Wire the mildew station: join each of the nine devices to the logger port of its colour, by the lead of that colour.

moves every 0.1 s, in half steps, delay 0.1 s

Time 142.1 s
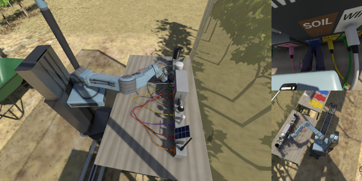C551 R563692425574567488484500401010e482628368

R510498498
R502498500
R500498500
R496498501
hold
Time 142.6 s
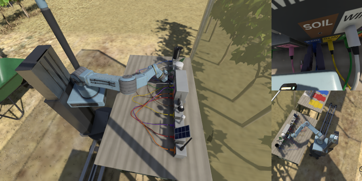C551 R563692425574566488484500401010e482628368

hold
R496498501500500500510
R496498501500500500509
hold
hold
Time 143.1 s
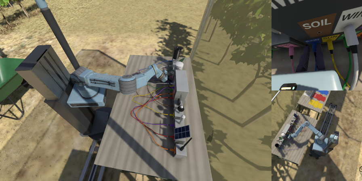C551 R563692425575566488484500401019e481628368

hold
hold
R482486501
R465468501e485470487
R456440494e474446481
R455426486500498500500e465434474
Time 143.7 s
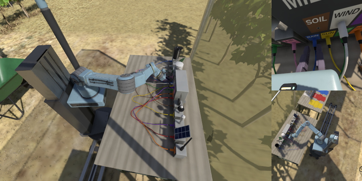C551 R558687425575566488484500401019e480624367

R445430468498496500500e451436458
R438452451500494500500e442450444
R431486440500492500500e438474430
R426514435500492500500e439496424
R421526430500492500500e434510419
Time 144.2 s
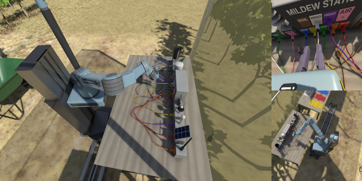C551 R541674413576565492490500401019e466610354

R421528430500492500500e430516420
R424536435500490500500e428528424
R432544442500492498500e436538433
R453546458500496498500e458544453
R478542480500498500500e485540476
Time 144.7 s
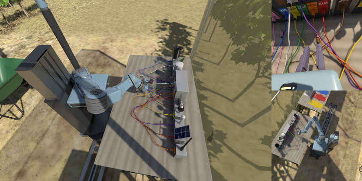C551 R521684396577564498497500400019e448616333

R493528493e498526490
R497508496e499508496
R500500500e500502500
hold
R504500501500500500481
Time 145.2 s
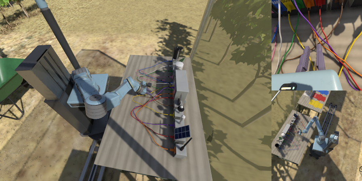C551 R519688395577564498498500400019e445622329

R518498507500498500500
R533500514500496500500
R547500520
R551502521500496500500e535508524
R542518518e532524516
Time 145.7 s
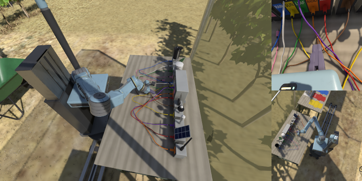C551 R527688398577564500500500400000e450622332

R529536511500498500500e526538509
R516544501e516546501
R507544493e505542493
R501528482e491528485
R499510474500500500519e483508485
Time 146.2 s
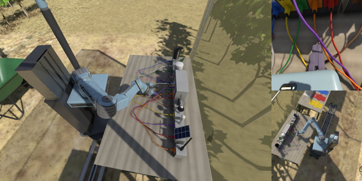C551 R533698399577564501501500400000e456631334

R500500480e488498492
Re495498497
hold
hold
hold
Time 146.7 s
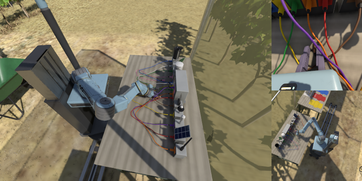C551 R533698395577564501501500400019e453632332

hold
R500512500
R500520500
R500516500
hold
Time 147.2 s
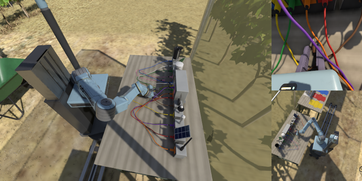C551 R533701395577564501501500400019e454634332

hold
hold
R500500500500500500481
hold
hold
hold
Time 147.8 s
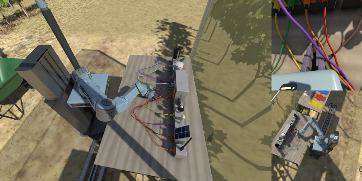C551 R533701395577564501501500400011e454635332

hold
hold
hold
hold
R485496515
R473488530
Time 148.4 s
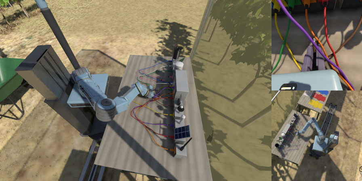C551 R533701396577564501501500400010e454635332

R473462528e501470506
R481436518e493442507
R492418512e491420516
R509412515500502500500e495414525
R534418526500506500500e515422544
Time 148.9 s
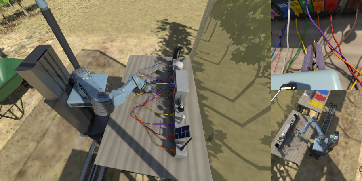C551 R528686401577564501501500400010e453624334

R555432540500510500500e536440562
R571450554500514500500e555462573
R580468558500516500500e566484581
R582490558500514500500e568504581
R576508555500512500500e565520575
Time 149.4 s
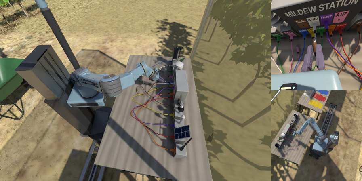C551 R545672414576564492490500401010e464610351

R552526537500510498500
R528536519
R509528506
R502508500500500500500
hold
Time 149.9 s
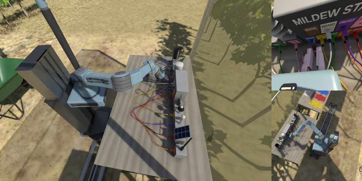C551 R555678421576564488484500401010e475616363

hold
R510500498500500502500
R520498496501500504500
R522498496
R520498496
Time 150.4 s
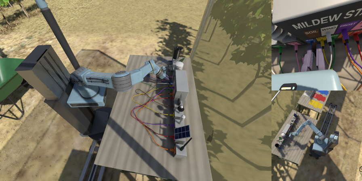C551 R558678420575565488484500401010e475616363

R520500496e507514503
R520502496
R524500495
R526500495
R524500495
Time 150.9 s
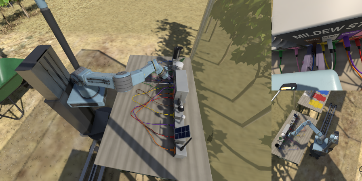C551 R562678420574566488484500401010e477618364

R516500497
R510500498
R502500500
R500500500
R498500500
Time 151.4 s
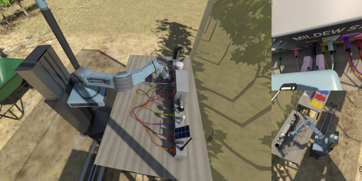C551 R562678420574566488484500401010e477618365

R496500501
hold
hold
R496498501500500500510
R496498501500500500508
hold
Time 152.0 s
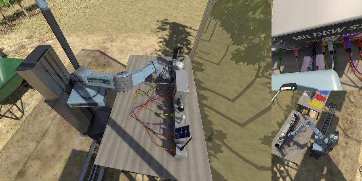C551 R562678420575565488484500401011e477618365

hold
hold
hold
R486490501
R468478504e486478490
R450480518500498500500e486476492
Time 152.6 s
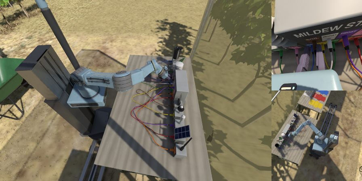C551 R560676420575565488484500401019e476616364

R437494534500494500500e490476500
R433510552500490500500e498484509
R432526560500488500500e509502515
R437536563500486500500e516512519
R438536561500486500500e519514523
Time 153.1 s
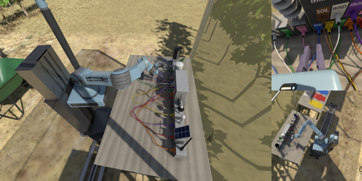C551 R543678432576565494492500400019e474612365

R453530544500492498500e516514521
R472524526500496500500
R486514513
hold
R500500500500500500500
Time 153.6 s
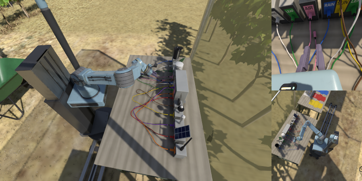C551 R534684440576565498498500400019e478615369

R500500500
R502500500500500500481
R516504501
R535506499500502500500
R547508499e511522506
R553510500500502500500e514528508
R555516500e514530511
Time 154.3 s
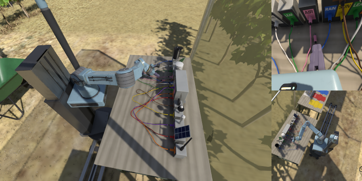C551 R540685440576565498497500400000e480618370

R549524501500502498500e514532511
R530536498e514536508
R512550500e513542504
R503546504e511538504
R501534506500500500519e509530506
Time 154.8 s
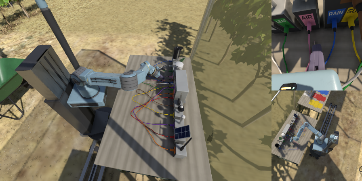C551 R550694440577564496495500400000e483627373

R501518504e505516503
hold
hold
hold
hold
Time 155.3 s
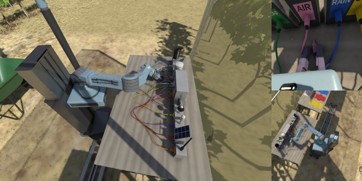C551 R550699441577564496495500400019e485631374

hold
hold
R500512500
R500522502
R500518502
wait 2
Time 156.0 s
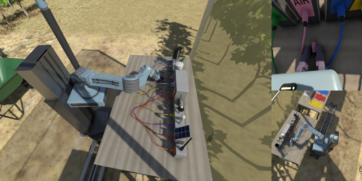C551 R550702441577564496495500400019e485633374

R500500500500500500481
hold
hold
hold
hold
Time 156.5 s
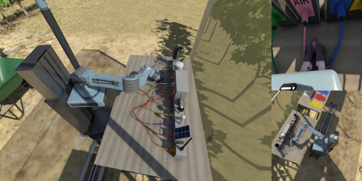C551 R550702441577564496495500400010e485633374

hold
hold
hold
R487488494
R475472488
R478444490
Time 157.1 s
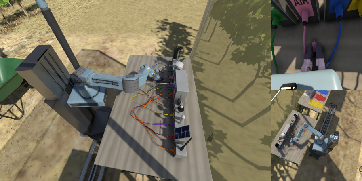C551 R548700441577564496496500400010e485632373

R489424494e479438488
R493410487e472432483
R498410470500502500500e465430474
R504422446500504500500e458440463
R506440426500506500500e454456450
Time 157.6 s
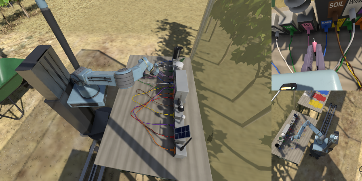C551 R546678435577564496495500400010e478616369

R509464409500508498500e454478442
R509482398500508498500e455494435
R511496396500506498500e455504435
R509502398500506498500e458508443
R509512398500506498500e461518444
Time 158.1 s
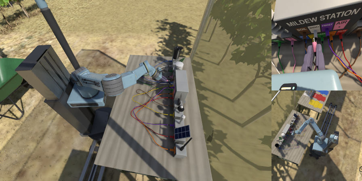C551 R549671409577563491488500401010e466610353

R509522409500506498500e468526451
R506532436500504498500e481532465
R502534467e494532479
R502524487500502500500
hold
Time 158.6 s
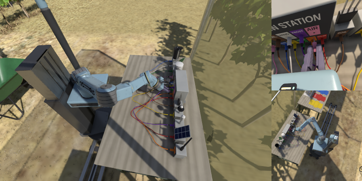C551 R550678391578562488484500401010e458617341

hold
hold
R508498498498500502500
R516496497499502504500
R518498497501502504500
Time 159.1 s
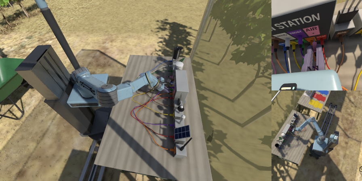C551 R551679391577563487484499401010e459617342

R516498497
R514500497
R514500497
R516500497
R522500496
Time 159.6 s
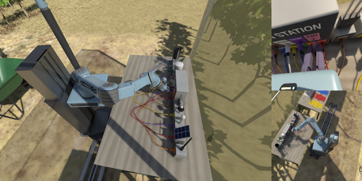C551 R555678390576564487483500401010e461617344

R522500496e509512504
R526500495
hold
hold
R510502498
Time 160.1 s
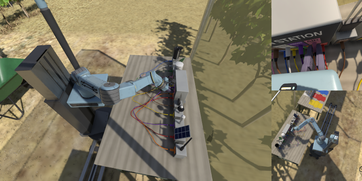C551 R557678390575565487483500401010e462618345

R504502499
R500502500
R498500500
hold
hold
R498500500500500500510
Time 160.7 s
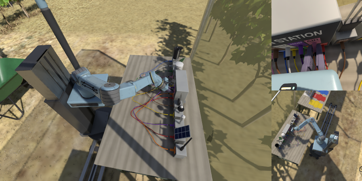C551 R557678390576564487483500401010e462618344

R498500500500500500509
hold
R498500500
hold
hold
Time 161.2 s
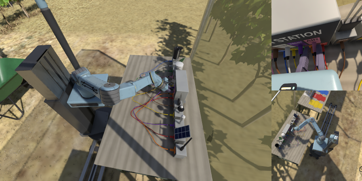C551 R557678390576564487483500401019e462618344

hold
R484488501
R465472501500500500521
R448456494e460456483
R434454486e447450478
R421474472e437462467
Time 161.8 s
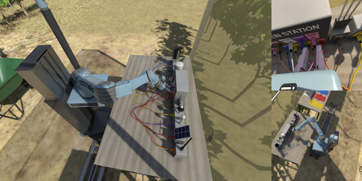C551 R550673390576564487483500401028e457612342

R413502462e430482454
R410516454500498502500e425496449
R407518453e419500450
R410520454e420504454
R416518457e423506460
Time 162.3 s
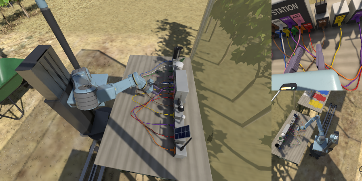C551 R527671380576564488484500401040e437607330

R432514466e435506468
R455510478e455506480
R477506488
hold
hold
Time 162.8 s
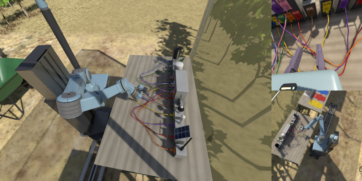C551 R511674372576564488484500401040e422608323

hold
hold
hold
hold
hold
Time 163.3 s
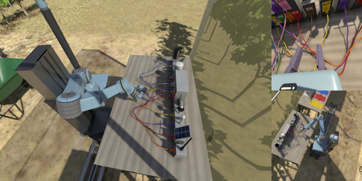C551 R511674372576564488484500401040e422608323

hold
hold
hold
hold
hold
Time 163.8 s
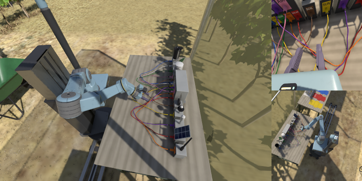C551 R511674372576564488484500401040e422608323

done
